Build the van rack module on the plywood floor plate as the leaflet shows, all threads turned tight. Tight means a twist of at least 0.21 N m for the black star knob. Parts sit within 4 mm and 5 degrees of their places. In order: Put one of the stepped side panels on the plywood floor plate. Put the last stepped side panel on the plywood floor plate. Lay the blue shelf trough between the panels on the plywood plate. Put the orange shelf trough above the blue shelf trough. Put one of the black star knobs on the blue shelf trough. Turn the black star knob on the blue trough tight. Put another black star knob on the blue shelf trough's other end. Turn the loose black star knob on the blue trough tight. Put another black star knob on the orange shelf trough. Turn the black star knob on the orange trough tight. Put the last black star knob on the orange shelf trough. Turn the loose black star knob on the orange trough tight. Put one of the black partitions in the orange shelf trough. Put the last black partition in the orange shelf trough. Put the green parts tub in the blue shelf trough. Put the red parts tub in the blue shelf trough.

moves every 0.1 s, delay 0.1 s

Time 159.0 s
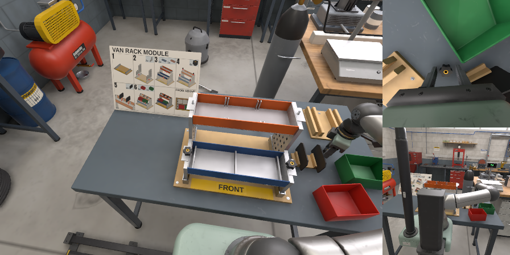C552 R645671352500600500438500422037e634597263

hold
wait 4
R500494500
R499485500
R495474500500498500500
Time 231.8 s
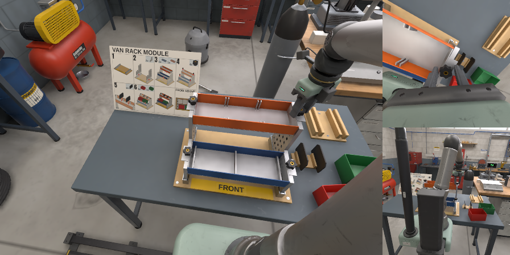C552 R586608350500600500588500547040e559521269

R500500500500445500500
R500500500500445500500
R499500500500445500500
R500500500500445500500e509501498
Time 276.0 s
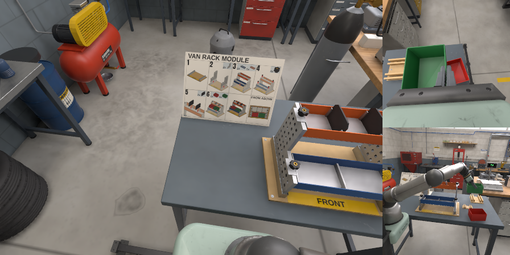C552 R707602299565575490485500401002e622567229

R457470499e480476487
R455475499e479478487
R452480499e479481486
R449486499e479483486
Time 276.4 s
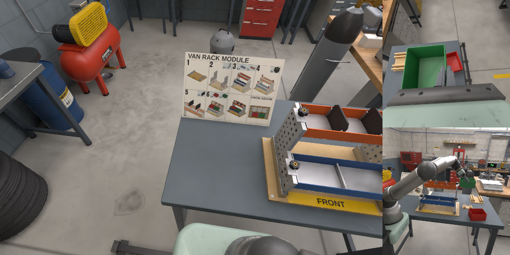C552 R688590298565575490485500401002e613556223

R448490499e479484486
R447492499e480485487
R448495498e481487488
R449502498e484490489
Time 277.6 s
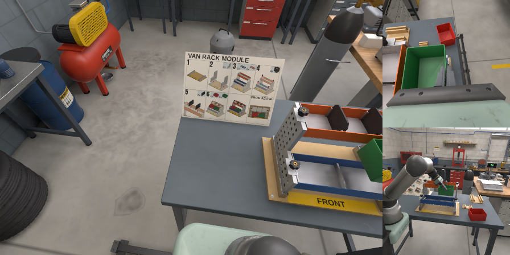C552 R644614297565575489484499401002e602549215

R499523501e509507504
R499512500
R500504500
hold
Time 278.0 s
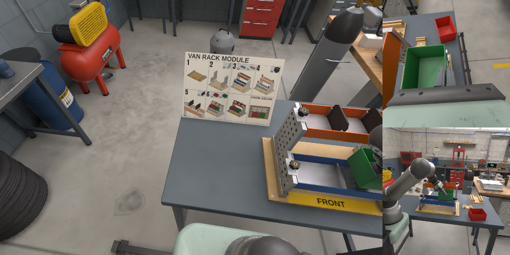C552 R644623297565575489484500401002e606552217

hold
R500500500
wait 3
R500501500
R499504500
R499508500
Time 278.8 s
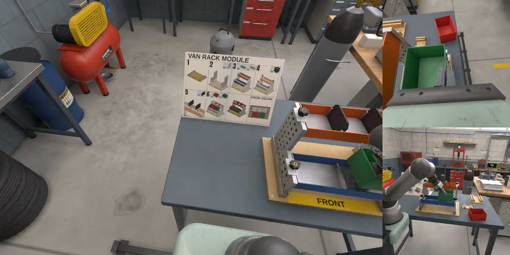C552 R644623297565575489484500401002e607552217

R500511500
R500513500
R499514501
R500515500
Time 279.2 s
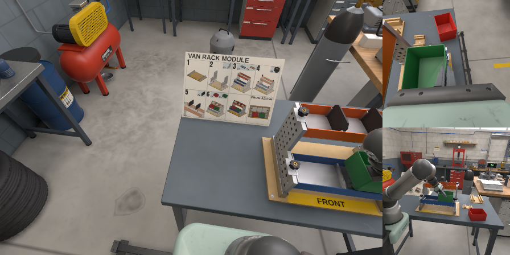C552 R644628297565575489484500401002e608553218

R500515500e508508503
R500513500
R500511500
R500508500
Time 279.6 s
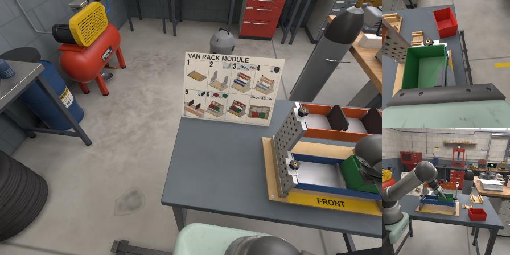C552 R644635297565575489484500401002e611556220

R500506500
hold
hold
R500501500500500500522
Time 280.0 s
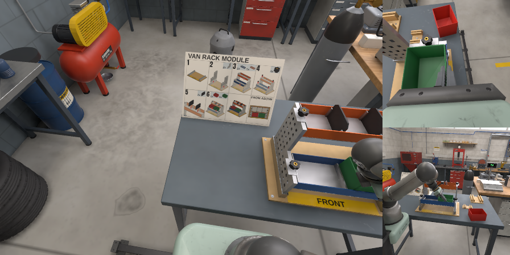C552 R644637297565575490484500401002e612557221

hold
hold
hold
R499499500
R497494500
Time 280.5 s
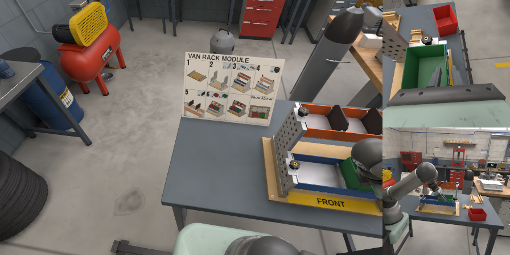C552 R644637297565575490484500401024e612557221

R494487500
R490478501e490490496
R489471502500500500510e488489495
R496472499e487490491
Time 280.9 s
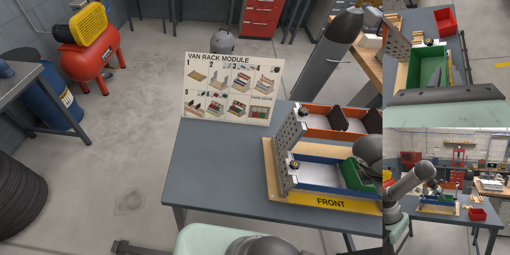C552 R641632298565575490485500401024e610554220

R505479496500499500500e490495487
R521490491500497500500e495504482
R534500487500497500500e500512479
R543507484500497500500e502517478
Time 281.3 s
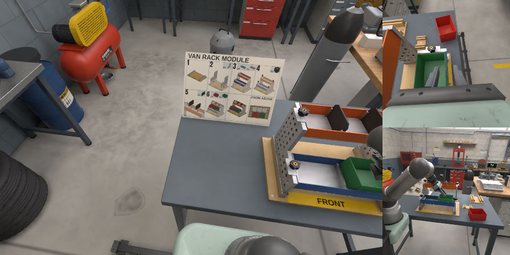C552 R644622296565575491487500401034e605552214

R546510483500496500500e503519479
R547511482500496500500e504519481
R548511482500496500500e505520484
R548512483500496500500e505520486
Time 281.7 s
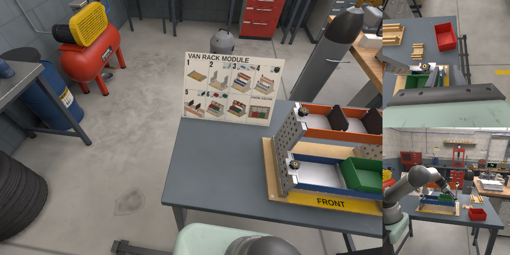C552 R663626288565576494492500400034e607560206

R548512482500496500500e506520489
R548511482500496500500e506519491
R547511483501496500500e507519493
R547511483501496500500e509520496
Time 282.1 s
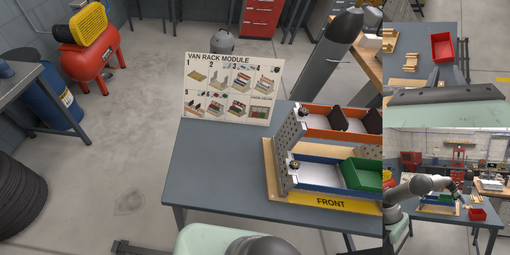C552 R684631280565576498498499400034e609569201

R546512484500497500500e510520499
R539515488500497500500e511520502
R532516492e511518503
R523515495500499500500e510514505
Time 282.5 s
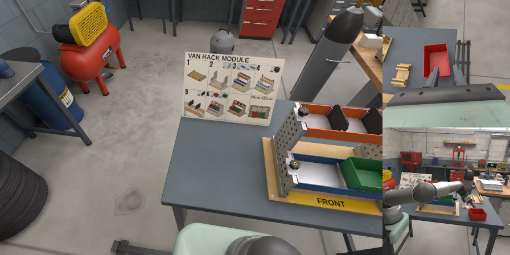C552 R704637273564577502503500400034e613577200

R514513499e507510504
R506508500
hold
R500501500
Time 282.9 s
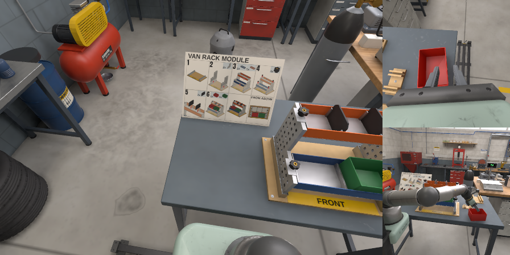C552 R711643272564577502504500400034e617582201

hold
hold
hold
R503507501
R507516501
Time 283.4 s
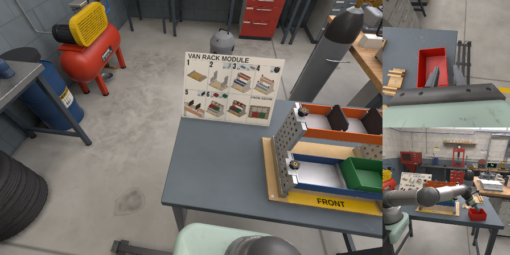C552 R711643272564577502504500400034e617582201

R510523500e507515503
R511525500e508519503
R510525501e508518504
R510522501e507515505
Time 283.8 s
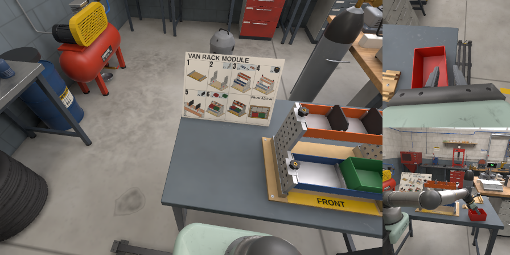C552 R715652272564577502504500400034e620588203

R508517500
R507511500
hold
hold
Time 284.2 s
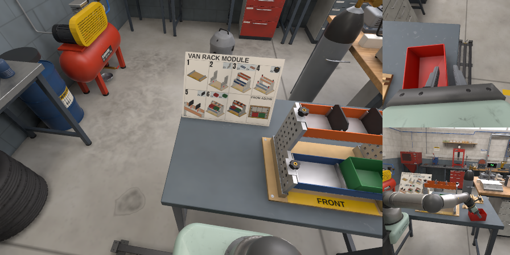C552 R718659272564577502504500400034e622593205

R500500500
R500500500500500500466
hold
hold
